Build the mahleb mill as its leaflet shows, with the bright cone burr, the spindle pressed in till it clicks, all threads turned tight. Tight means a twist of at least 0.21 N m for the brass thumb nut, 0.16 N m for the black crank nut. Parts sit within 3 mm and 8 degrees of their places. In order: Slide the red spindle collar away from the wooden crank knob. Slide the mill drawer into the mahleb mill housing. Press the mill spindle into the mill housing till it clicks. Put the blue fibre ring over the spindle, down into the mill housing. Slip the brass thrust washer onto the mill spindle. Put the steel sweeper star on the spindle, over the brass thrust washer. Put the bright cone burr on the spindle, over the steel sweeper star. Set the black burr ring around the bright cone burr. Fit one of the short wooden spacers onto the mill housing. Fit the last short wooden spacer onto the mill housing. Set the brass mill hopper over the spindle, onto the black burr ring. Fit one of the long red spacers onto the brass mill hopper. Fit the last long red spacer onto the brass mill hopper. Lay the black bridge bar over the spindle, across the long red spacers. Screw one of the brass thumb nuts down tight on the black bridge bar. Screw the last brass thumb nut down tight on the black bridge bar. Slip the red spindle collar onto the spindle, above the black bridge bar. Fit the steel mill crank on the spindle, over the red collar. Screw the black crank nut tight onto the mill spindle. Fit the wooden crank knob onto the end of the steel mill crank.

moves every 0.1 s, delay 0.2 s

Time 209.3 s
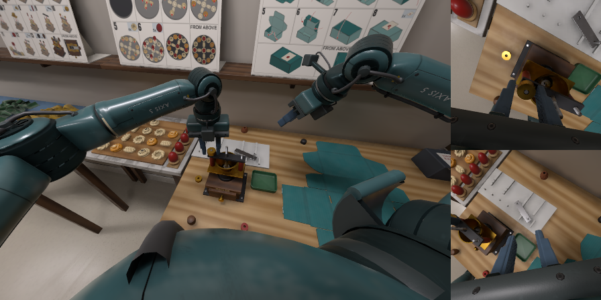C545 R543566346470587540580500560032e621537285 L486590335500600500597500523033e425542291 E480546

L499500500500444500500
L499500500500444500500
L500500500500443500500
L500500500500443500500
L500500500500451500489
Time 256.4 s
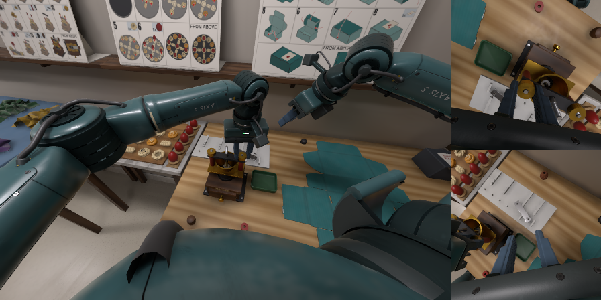C545 R543566346470587540580500560032e621536285 L511589330500600500401500512025e444538293 E480546

hold
hold
L500500499500521500500
L500500499500543501500
L500500499500552501500
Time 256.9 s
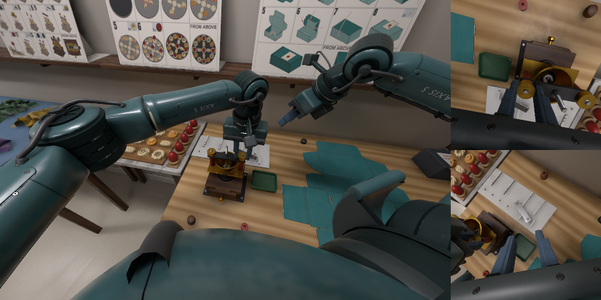C545 R543566346470587540580500560032e621536285 L511589330501600500406500533025e444538293 E480546

L500500499500545500510
L500499499500509500508
L500499500500471500500e502503501
L500500501500452500500
L500501500500448500500
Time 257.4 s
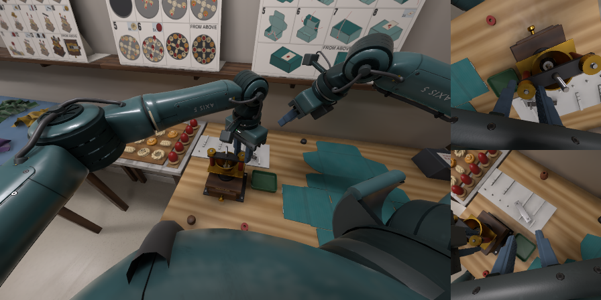C545 R543566346470587540580500560032e621536285 L511589330501600500423500564033e445538293 E480546

L499500500500447500500
L499500500500447500500
L500500500499447500500
L501500500499448500500
L500500500500448500500
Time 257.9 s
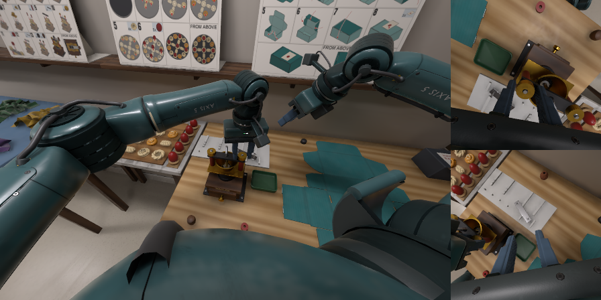C545 R543566346470587540580500560032e621536285 L511589330500600500404500473033e445538293 E480546

L500500500500448500500e499503500
L500500500500448500500
L500500500500448500500
L500499500500447500500
L500500500500447499500
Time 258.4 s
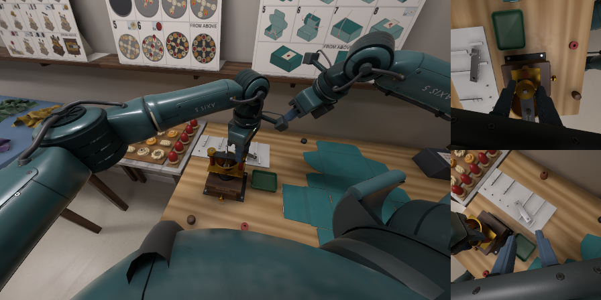C545 R543566346470587540580500560032e621536285 L511589330500600500467500406033e445538293 E480546

L500500500500448499500
Re500499500 L500500500500448500500e500504500
L500500500500447500500
L500500500500447500500
L500500500500448500500
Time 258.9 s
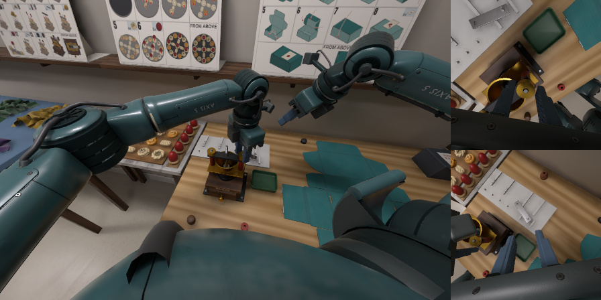C545 R543566346470587540580500560032e621536285 L511589330500600500560500420033e445540293 E480546

L500500500500448500500
L500500500500448500500
L500500500500448500500
L500500500500448500500e502505500
L500500500500447499500
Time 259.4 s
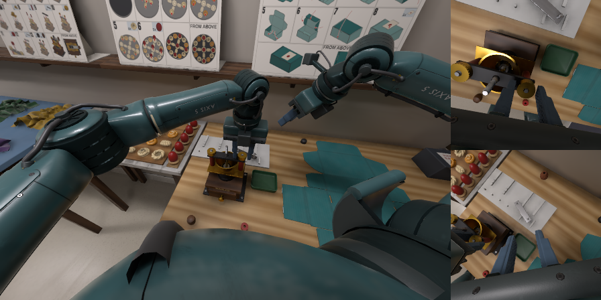C545 R543566346470587540580500560032e621536285 L511589330500600500600500503033e445540293 E480546

L500500500500447499500
L500501500500455500489
L500501500499491500500
L500500500500529500500
L500500500500549500500
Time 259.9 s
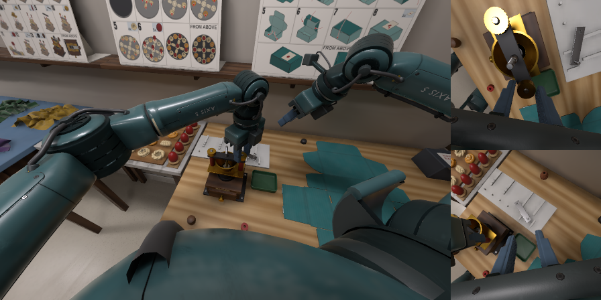C545 R543566346470587540580500560032e621536285 L511589330500600500573500568026e445542293 E480546

L500500500500553500500
L500500500500552501496
L500500500501552501500
L500500500501553500500
L500500500500553500500
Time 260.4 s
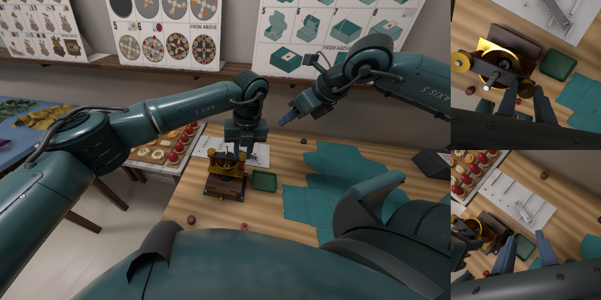C545 R543566346470587540580500560032e621536285 L511589330500600500598500482025e445540293 E480546

L500500500500552500500
L500499500500552500500
L500499500500553500500
L500499500501553500500
L500499500501552500500
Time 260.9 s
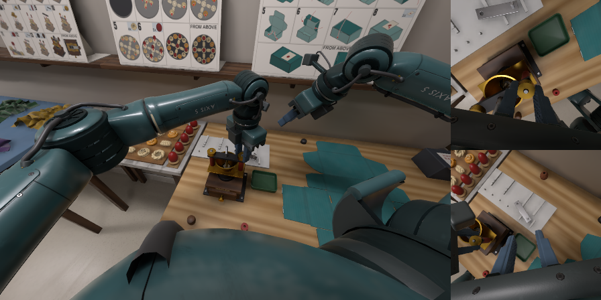C545 R543566346470587540580500560032e621536285 L511589330500600500540500409025e445539293 E480546

L500499499500552500500
L500499499500553501500
L500499499501553500500
L500499499500552500500e501501500
L500499499500552500500
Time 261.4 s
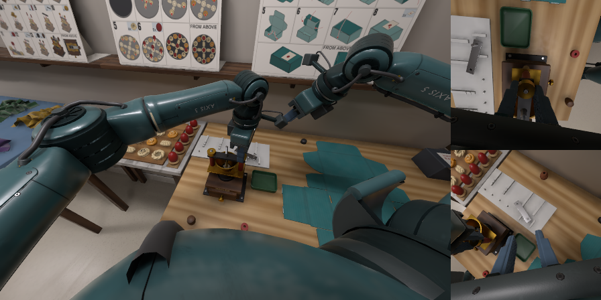C545 R543566346470587540580500560032e621536285 L511589330500600500447500415025e444538293 E480546

L500499499500553500500
L500499499500553500500
L500499499501552500500
L500499499501552500500
L500499499500553501500
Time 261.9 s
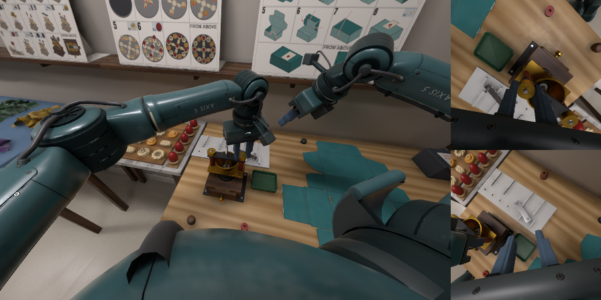C545 R543566346470587540580500560032e621536285 L511589330500600500400501495025e444538293 E480546

L500499499500553501500
L500499499500552501500
L500499499500545500510
L500499499500510500508
L499499499500471500500
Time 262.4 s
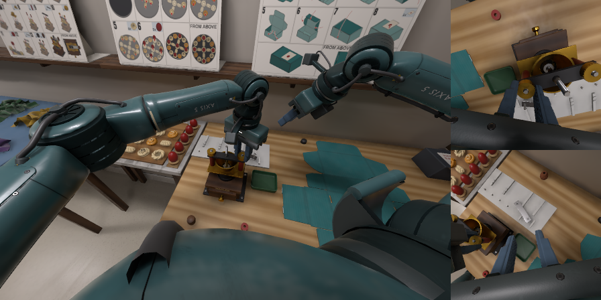C545 R543566346470587540580500560032e621536285 L511589330500600500436500577026e445537293 E480546

L499500500500451500500e500503501
L500501501500451500500
L500501500500469500500
L500500500
L500500500500498500500
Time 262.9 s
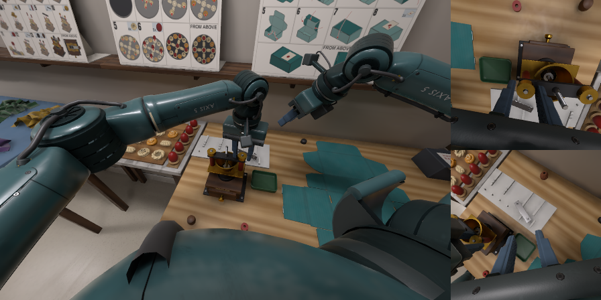C545 R543566346470587540580500560032e621536285 L511589330500600500403500524033e444538293 E480546

hold
hold
L500500500500479500500
L500500500500457500500
L500499500500449500500
